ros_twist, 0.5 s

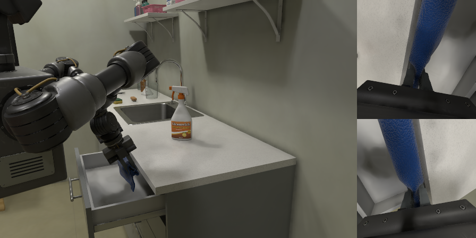R 417 22 926, 40 -11 -91, 88 -24 41, 13. L 478 245 926, 40 -11 -91, -88 23 -41, 13. Base. Camera -55 -882 1392, 59 76 -26, 79 -62 -2

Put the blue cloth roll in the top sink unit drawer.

right_twist: {linear: {x: -0.023, y: 0.007, z: -0.162}, angular: {x: 0.00, y: 0.00, z: 0.00}}
right_gripper: {position: 0.007}
left_twist: {linear: {x: -0.023, y: 0.008, z: -0.161}, angular: {x: 0.00, y: 0.01, z: 0.00}}
left_gripper: {position: 0.007}
cmd_vel: {linear: {x: 0.000, y: 0.000}, angular: {z: 0.000}}
